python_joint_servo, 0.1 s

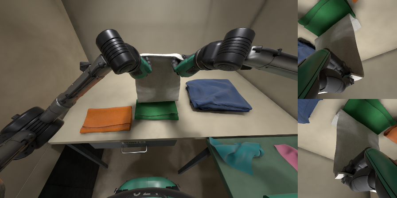R joints 91 67 -75 134 51 -68 -100, 521 -169 1164, 100 3 2, 1 28 -96, 0, tips 14 42 124, 23 51 126, 3 51 125, -13 48 122, -27 48 109. L joints 62 23 -50 125 24 -97 -110, 519 23 1163, 100 -6 2, 0 28 96, 0, tips 15 -40 125, 22 -51 126, 2 -48 125, -12 -44 120, -28 -49 109. Torso joints 287. Base. Head -3 41. Camera 119 -4 1343, 69 -4 -72, -5 -100 0
right.servo_j([1.594, 1.162, -1.309, 2.339, 0.886, -1.181, -1.750])
right.gripper.move(0.000)
right.move_thumb(0.014, 0.042, 0.124)
right.move_index(0.023, 0.051, 0.126)
right.move_middle(0.003, 0.051, 0.125)
right.move_ring(-0.013, 0.048, 0.122)
right.move_little(-0.027, 0.048, 0.109)
left.servo_j([1.089, 0.402, -0.874, 2.173, 0.425, -1.697, -1.921])
left.gripper.move(0.000)
left.move_thumb(0.015, -0.040, 0.125)
left.move_index(0.022, -0.051, 0.126)
left.move_middle(0.002, -0.048, 0.125)
left.move_ring(-0.012, -0.044, 0.120)
left.move_little(-0.028, -0.049, 0.109)
torso.move(0.287)
base.move(0.000, 0.000, 0.000)
head.move(-0.052, 0.720)

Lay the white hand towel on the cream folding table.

right.servo_j([1.590, 1.191, -1.284, 2.358, 1.012, -1.188, -1.725])
right.move_thumb(0.019, 0.074, 0.107)
right.move_index(0.018, 0.030, 0.116)
right.move_middle(0.005, 0.041, 0.120)
right.move_little(-0.028, 0.048, 0.110)
left.servo_j([1.056, 0.378, -0.826, 2.191, 0.506, -1.754, -1.866])
left.move_thumb(0.019, -0.075, 0.107)
left.move_index(0.018, -0.030, 0.116)
left.move_middle(0.005, -0.039, 0.120)
left.move_ring(-0.012, -0.043, 0.120)
left.move_little(-0.028, -0.049, 0.110)
